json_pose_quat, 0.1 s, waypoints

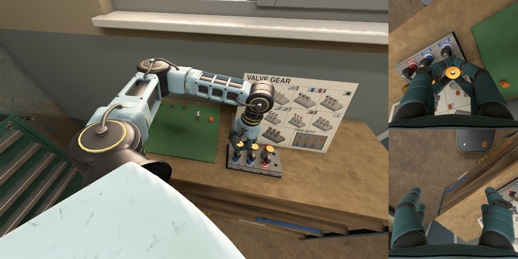R 376 -263 304, 0 0 -100, 0 100 0, 112, tips 19 -66 131, 19 66 131, -19 66 131, -19 -66 131. L 431 189 110, 0 1 -100, -21 98 1, 0, tips 19 7 132, 19 -8 132, -19 -10 132, -19 9 132. Base. Head 51 50. Camera 102 59 566, 40 50 -77, 78 -63 0
{"right": {"position": [0.376, -0.263, 0.304], "rotation": [0.001, 0.000, -1.000, -0.001], "gripper": 0.112, "thumb": [0.019, -0.066, 0.131], "index": [0.019, 0.066, 0.131], "middle": [-0.019, 0.066, 0.131], "ring": [-0.019, -0.066, 0.131]}, "left": {"position": [0.431, 0.189, 0.110], "rotation": [0.000, -0.107, 0.994, 0.003], "gripper": 0.000, "thumb": [0.019, 0.007, 0.132], "index": [0.019, -0.008, 0.132], "middle": [-0.019, -0.010, 0.132], "ring": [-0.019, 0.009, 0.132]}, "base": [0.000, 0.000, 0.000], "head": [0.889, 0.875]}

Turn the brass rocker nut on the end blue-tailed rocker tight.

{"left": {"rotation": [0.000, 0.403, 0.915, 0.003], "thumb": [0.019, 0.000, 0.127], "index": [0.019, 0.005, 0.125], "middle": [-0.019, 0.002, 0.126], "ring": [-0.019, -0.003, 0.126]}, "head": [0.883, 0.874]}
